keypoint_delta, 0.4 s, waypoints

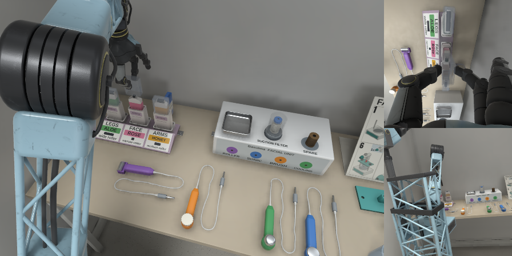R -226 577 738, 1 100 4, 25 -4 97, 24, tips 0 -25 175, 30 108 170, 0 22 178, -30 95 176. Camera 831, 0 75 66, 100 1 0

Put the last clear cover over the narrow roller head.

R495525494507499527500498498t500509497i500500499m500486495r500500500
